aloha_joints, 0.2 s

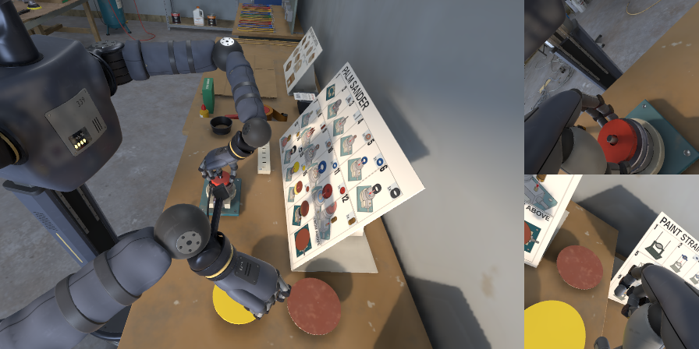R joints 72 50 -63 103 54 -80 48, 602 -239 152, 0 0 -100, 100 0 0, 38, tips 15 11 114, 15 84 115, 6 43 74, -10 40 66, -21 39 59. L joints 95 26 -106 91 128 -93 -118, 420 103 82, 0 0 -100, 100 4 0, 51, tips 14 -14 124, 24 -80 125, 6 -80 125, -10 -43 56, -22 -41 51. Torso joints 681. Base. Camera 624 -430 656, -10 70 -70, 98 20 6
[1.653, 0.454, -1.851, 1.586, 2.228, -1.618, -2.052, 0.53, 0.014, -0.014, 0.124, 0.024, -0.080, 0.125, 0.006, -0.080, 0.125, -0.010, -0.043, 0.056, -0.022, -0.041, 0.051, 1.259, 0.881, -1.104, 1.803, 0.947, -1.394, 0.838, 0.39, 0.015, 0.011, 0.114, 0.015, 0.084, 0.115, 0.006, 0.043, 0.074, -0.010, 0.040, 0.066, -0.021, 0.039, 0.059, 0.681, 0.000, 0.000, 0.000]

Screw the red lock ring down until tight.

[1.653, 0.465, -1.847, 1.591, 2.235, -1.606, -2.024, 0.39, 0.014, -0.015, 0.124, 0.024, -0.080, 0.125, 0.006, -0.080, 0.125, -0.011, -0.043, 0.056, -0.021, -0.041, 0.051, 1.258, 0.881, -1.104, 1.804, 0.947, -1.394, 0.838, 0.40, 0.015, 0.011, 0.114, 0.015, 0.083, 0.115, 0.006, 0.044, 0.073, -0.010, 0.040, 0.066, -0.021, 0.039, 0.059, 0.681, 0.000, 0.000, 0.000]
